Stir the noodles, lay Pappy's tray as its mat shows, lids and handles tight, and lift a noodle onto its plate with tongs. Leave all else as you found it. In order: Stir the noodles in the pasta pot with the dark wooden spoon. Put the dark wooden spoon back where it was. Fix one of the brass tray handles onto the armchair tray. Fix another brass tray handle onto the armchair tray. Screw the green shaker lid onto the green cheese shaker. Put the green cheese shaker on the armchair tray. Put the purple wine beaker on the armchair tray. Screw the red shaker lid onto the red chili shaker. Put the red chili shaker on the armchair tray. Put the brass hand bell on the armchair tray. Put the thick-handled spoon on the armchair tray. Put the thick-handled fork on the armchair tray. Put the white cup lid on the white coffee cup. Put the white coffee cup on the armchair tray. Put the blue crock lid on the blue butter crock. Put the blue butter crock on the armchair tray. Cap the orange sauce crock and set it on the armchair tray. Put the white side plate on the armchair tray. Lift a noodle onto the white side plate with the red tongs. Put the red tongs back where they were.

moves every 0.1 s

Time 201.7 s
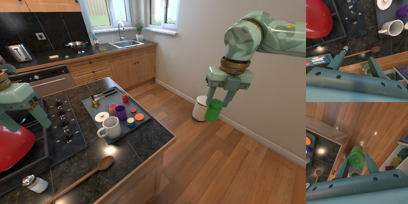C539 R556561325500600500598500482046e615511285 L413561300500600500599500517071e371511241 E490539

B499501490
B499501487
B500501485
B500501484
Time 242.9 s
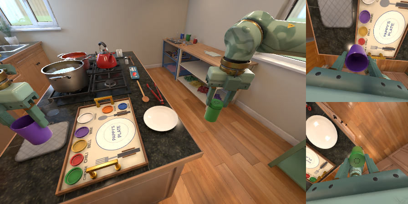C539 R556561325500600500598500482046e615511284 L412561301500600500598500517059e371511240 E490539

B499506499
B499507499
B499508499
B499509498
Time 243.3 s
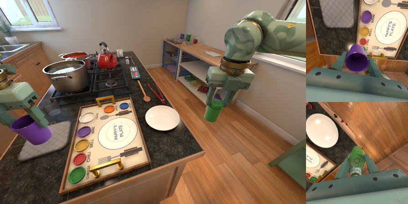C539 R556561325500600500598500482046e615511284 L412561301500600500598500517059e371511241 E490539

B498509498
B498510498
B498510498
B499511498
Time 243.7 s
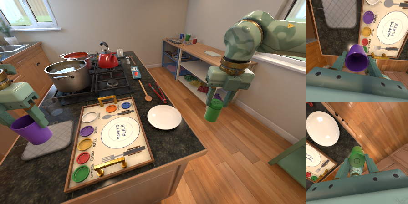C539 R556561325500600500598500482046e616511285 L412561301500600500598500517059e371511241 E490539

B499510498
B498510498
B498509498
B499508499
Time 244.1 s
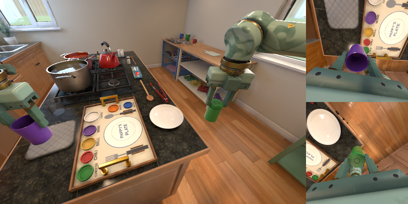C539 R556561325500600500598500482046e615511284 L412561301500600500598500517059e371511241 E490539

B499506499
B499505499
B499504499
hold
